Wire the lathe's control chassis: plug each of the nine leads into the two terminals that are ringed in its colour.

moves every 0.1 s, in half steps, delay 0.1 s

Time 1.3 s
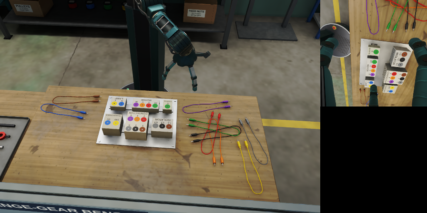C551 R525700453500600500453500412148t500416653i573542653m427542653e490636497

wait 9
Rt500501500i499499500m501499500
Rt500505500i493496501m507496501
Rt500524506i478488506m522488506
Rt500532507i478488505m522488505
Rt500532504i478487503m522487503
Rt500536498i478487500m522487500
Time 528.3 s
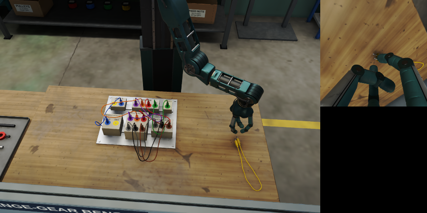C551 R590748414503595470509470405026t500529607i515509652m485509653e537681453

R500534500
R500532500
R500526500
R500516498
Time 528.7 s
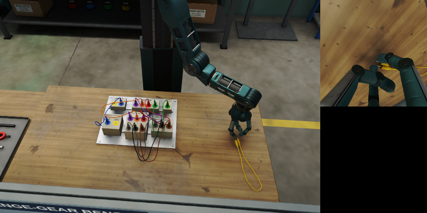C551 R590754413503595470509469405026t500529606i515509652m485509653e538680452

R500508494
R501504488
R501504482m498501501
R500504478i501501501m497502501
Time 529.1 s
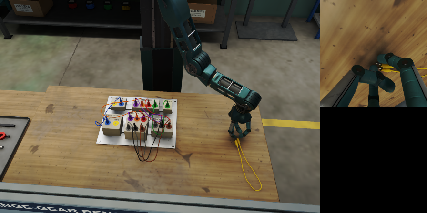C551 R590756412503595469509469405025t500529607i515509652m486508652e539679451

R500504478i502501502m496502502
R500504478m495503502
R500504478i504502503m495503503
R499504482
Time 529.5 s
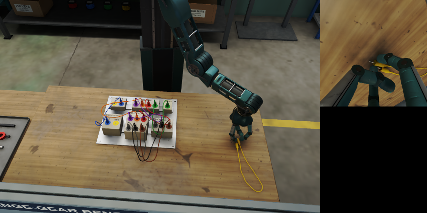C551 R590756408503595470509469405026t500529606i514508652m484509653e540677448

R499504486
R499506492
hold
Ri500500499m503498498
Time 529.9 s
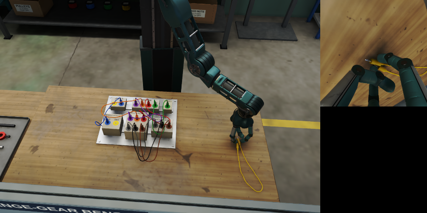C551 R591755406503595469509469405028t500529607i515509653m482510654e542676446

Ri500500498m505497497
R500506498500500500500m507496496
R498502504i500500498m507496496
R497498510i501501500m505497498
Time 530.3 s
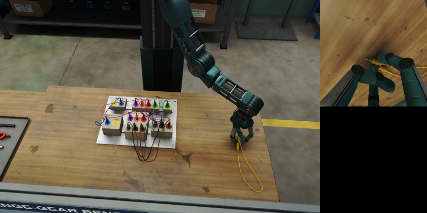C551 R591756405503595469509469405025t500529606i515509651m487508651e542676446

R497498514i501501501m501499501
R499500510i500500503m496502504
Ri499500502m495503504
Rm496503502
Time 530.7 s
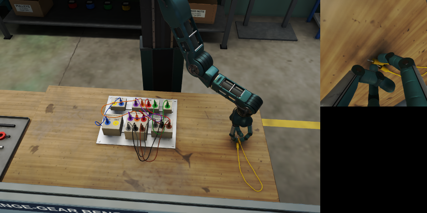C551 R590756408503595469509469405025t500529607i516509653m487507652e540678448

Ri499499500m494503501
Ri499499499m493504500
Rt500500499i499499498m493504499
R498502502i501501499m506497500
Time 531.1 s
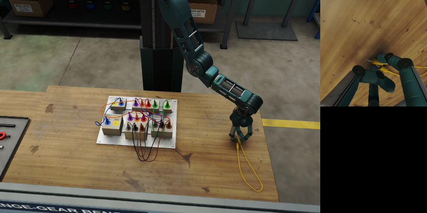C551 R590756408503595469509469405029t500529606i515509653m481511653e540678448

Rt500500501i502501500m518489490
Rt500500501i486492495m514492493
Ri482490489m502499501
Ri482490489m514492491
